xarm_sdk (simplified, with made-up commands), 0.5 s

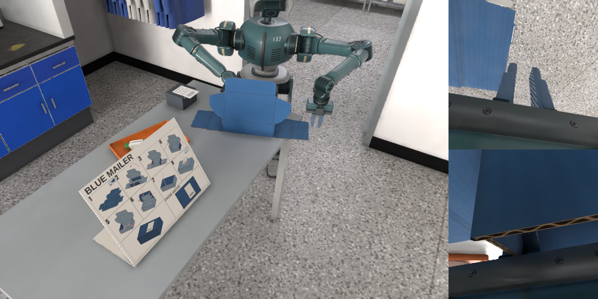R 521 -128 18, 50 1 -87, -2 100 0, 2. L 492 292 45, 0 1 -100, -1 100 1, 20. Base. Camera 1785 124 964, -74 -15 -66, -20 98 0
right.set_servo_cartesian([521.3, -127.6, 18.3, -179.9, 29.9, -178.6])
right.set_gripper_position(19)
left.set_servo_cartesian([491.9, 291.8, 44.9, 179.6, -0.2, -179.6])
left.set_gripper_position(155)
base.move(0.0, 0.0, 0.0)

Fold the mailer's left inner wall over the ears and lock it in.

right.set_servo_cartesian([520.9, -127.0, 5.7, -179.8, 29.7, -178.1])
right.set_gripper_position(7)
left.set_servo_cartesian([492.9, 281.6, 8.5, 179.7, -0.3, -179.7])
